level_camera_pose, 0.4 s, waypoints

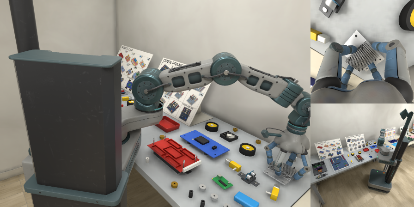R 508 531 703, 0 100 0, 81 0 58, 52, tips 0 -34 157, 48 0 157, 0 37 157, -49 0 157. Base. Camera 558, 2 39 92, 100 -5 0
R627633426500600500581500558052t500500500i500500500m500500500r500500500 B500500500

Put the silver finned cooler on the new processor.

R626622426500600500582500557037t500521491i469500490m500471487r532500490
